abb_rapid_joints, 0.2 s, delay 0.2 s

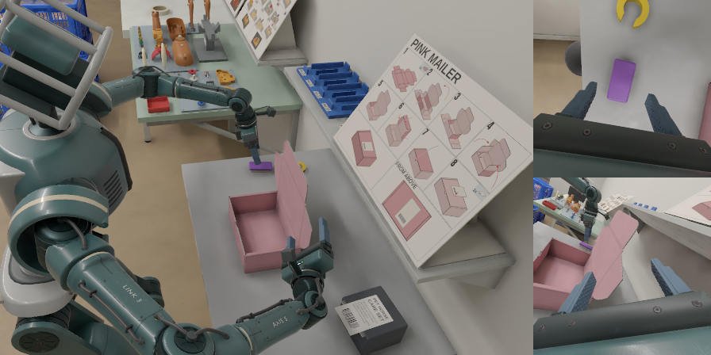R joints 82 59 -105 86 19 48 12, 545 -177 209, 32 95 0, 65 -22 73, 86. L joints 67 54 -71 87 71 -73 20, 559 323 72, 28 -6 -96, -20 -98 0, 76. Torso joints 379. Base. Camera 215 -849 981, 24 73 -64, 96 -26 6
T_ROB_R: MoveAbsJ [82.1,59.0,-105.4,85.5,19.2,48.1,12.3], vmax, fine, tool0;
T_ROB_R: g_MoveTo 85.7;
T_ROB_L: MoveAbsJ [66.6,54.4,-71.1,86.9,71.2,-73.1,20.0], vmax, fine, tool0;
T_ROB_L: g_MoveTo 75.5;
Set_torso [378.7];
Set_base [0.0,0.0,0.0];

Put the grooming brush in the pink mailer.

T_ROB_R: MoveAbsJ [82.1,58.9,-105.4,85.4,19.2,48.2,12.3], vmax, fine, tool0;
T_ROB_L: MoveAbsJ [64.8,52.7,-71.6,84.2,69.7,-70.6,19.4], vmax, fine, tool0;
